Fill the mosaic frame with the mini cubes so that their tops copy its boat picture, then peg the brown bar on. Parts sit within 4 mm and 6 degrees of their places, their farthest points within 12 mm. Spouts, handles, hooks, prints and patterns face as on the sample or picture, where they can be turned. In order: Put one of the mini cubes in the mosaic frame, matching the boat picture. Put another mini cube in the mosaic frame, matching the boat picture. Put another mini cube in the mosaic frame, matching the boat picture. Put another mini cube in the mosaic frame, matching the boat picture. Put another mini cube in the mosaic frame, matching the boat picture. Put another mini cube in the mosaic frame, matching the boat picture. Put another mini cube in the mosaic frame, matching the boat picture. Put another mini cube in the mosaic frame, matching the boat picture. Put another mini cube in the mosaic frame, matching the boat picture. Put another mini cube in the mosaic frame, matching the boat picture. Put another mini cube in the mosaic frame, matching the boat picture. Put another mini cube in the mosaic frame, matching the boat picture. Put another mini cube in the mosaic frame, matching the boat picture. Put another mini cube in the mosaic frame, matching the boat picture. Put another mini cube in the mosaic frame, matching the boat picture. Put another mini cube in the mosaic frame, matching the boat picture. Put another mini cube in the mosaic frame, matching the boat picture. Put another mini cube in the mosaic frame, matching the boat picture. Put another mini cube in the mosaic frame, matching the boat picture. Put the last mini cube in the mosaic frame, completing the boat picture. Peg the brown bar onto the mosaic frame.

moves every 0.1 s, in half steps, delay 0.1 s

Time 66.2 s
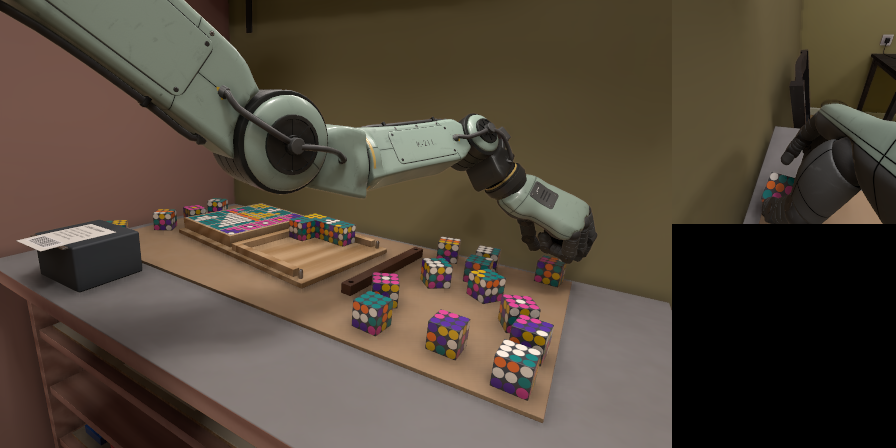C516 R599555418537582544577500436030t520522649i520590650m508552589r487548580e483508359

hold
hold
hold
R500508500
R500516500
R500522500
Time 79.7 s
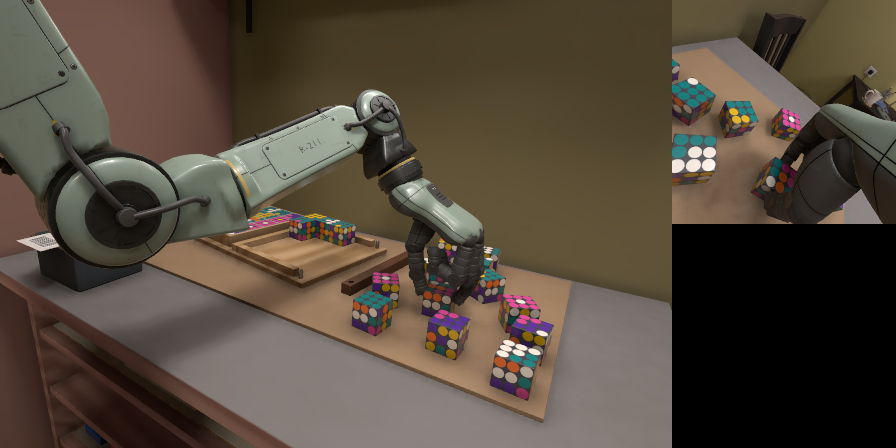C516 R541561386500600500588500452020t520528649i520582650m508552585r487548575e450522339

R500472500m500500496r500500497
R500462500m500500496r500501497
R500454500m500500496r500501497
R499450502
R496452505497490501500t501512498m500501498r500501498
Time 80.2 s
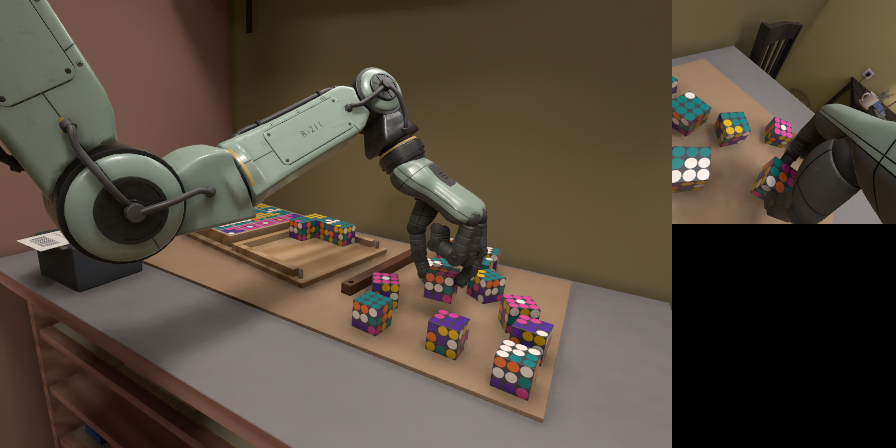C516 R541553386500600501588500452020t520529648i520583650m508552579r487549571e451521341

R490458509497478501500
R483474515500468500500m500501498r500501498
R479490522500464500500
R474498526500464500500r500502499
R470500531502462501500
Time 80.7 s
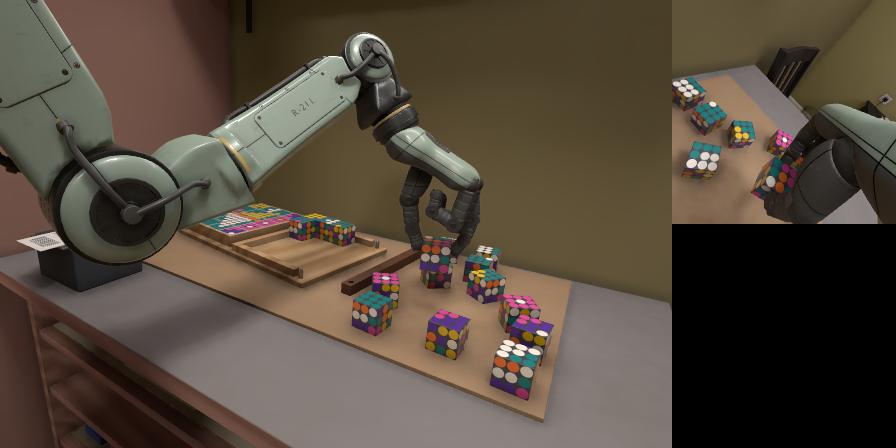C516 R538544389500600500596500473020t520529648i520582650m508554576r487551568e450522340

R468500532502462501500
R469500531500462500500
R469500529500462500500
R469500531502462501500
R470500531502464501500
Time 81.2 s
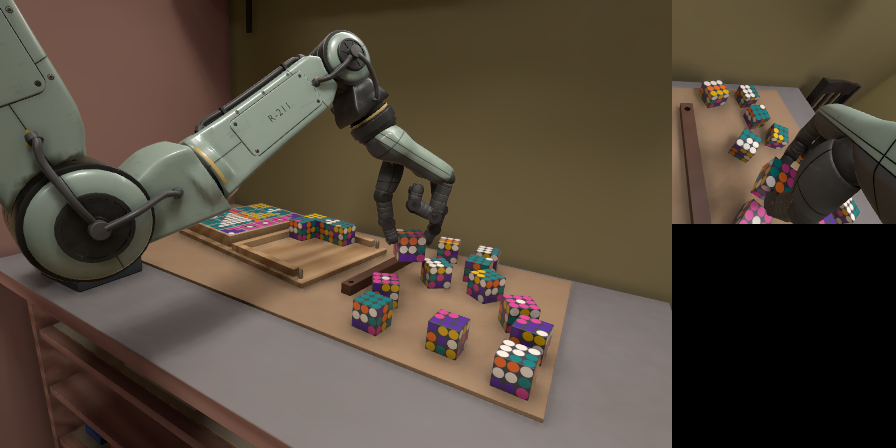C516 R530544397500600499600500509020t520529648i520582650m508554575r487552567e445524336

R470500531500464500500
R469500531500462500500
R469500529502462501500
R469500529502464501500
R470498531502464501500
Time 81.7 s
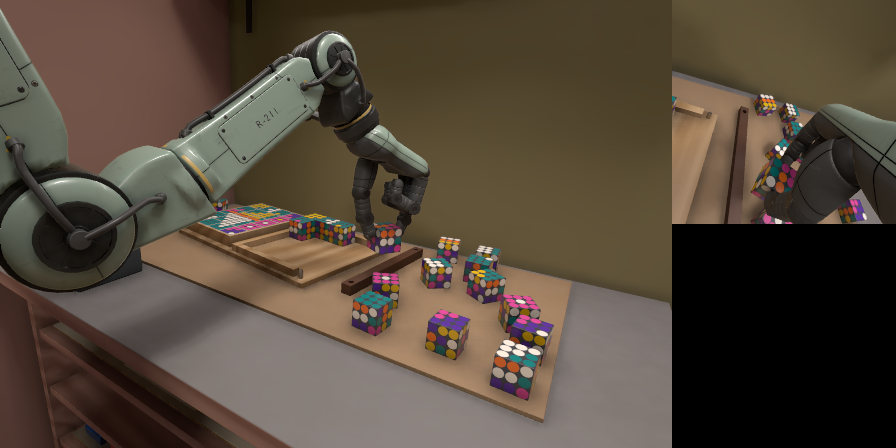C516 R521544406500600499590500544020t520529648i520582650m508554575r487552567e442525334

R470500531500462500500
R471500529500462500500
R469500531501462503500
R469498531501462503500
R470498531502464501500
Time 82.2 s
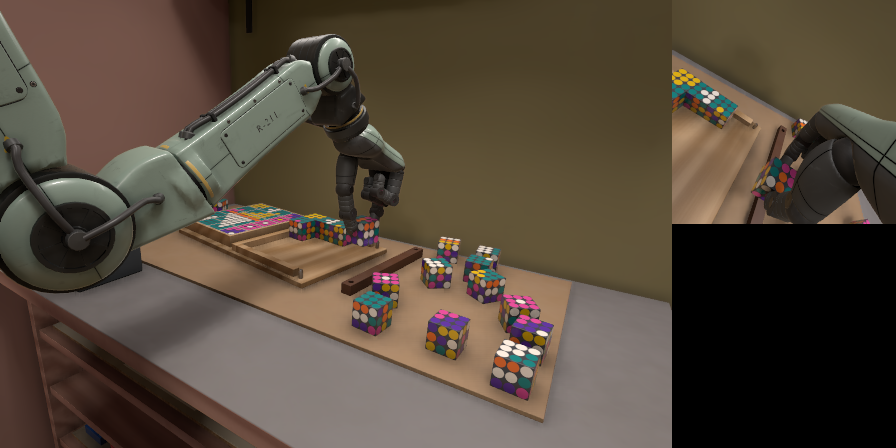C516 R513544415500600499569500573020t520529648i520582650m508554575r487552567e442525335

R470500531502464501500
R469500531500462500500
R469500529500462500500
R469500531501462503500
R470500531501464503500
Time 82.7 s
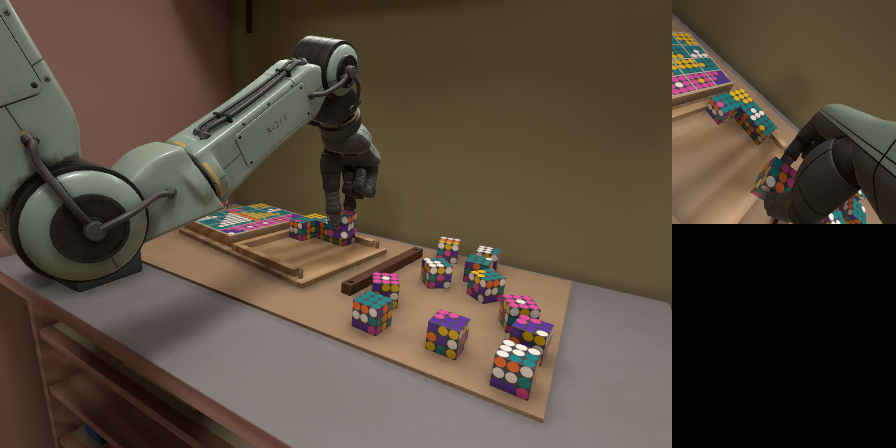C516 R504544423501600500538500592020t520529648i520582650m508554575r487552567e444524337

R470498531500464500500
R469500531500462500500
R469498531502462501500
R469500529501462503500
R471500529499464502500
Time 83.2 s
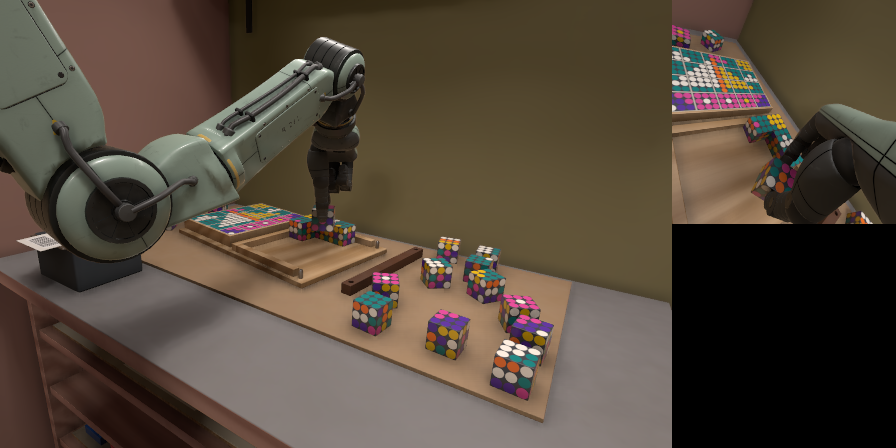C516 R496544432501600500503500600020t520529648i520582650m508554575r487552567e447522343

R470500531500464500500
R470498531500462500500
R469500531500462500500
R469500531502464501500t502513497
R469498529501464503500
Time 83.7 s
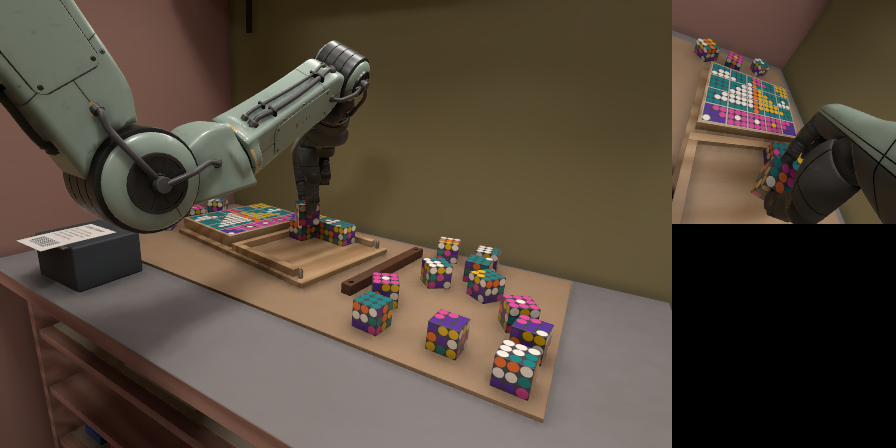C516 R487544441501600500467501595020t520529648i520582650m508554575r487552567e451517351

R469498529499462502500
R470500531500462500500
R474500526500464500500
R479502520500464500500
R487508512502472501500
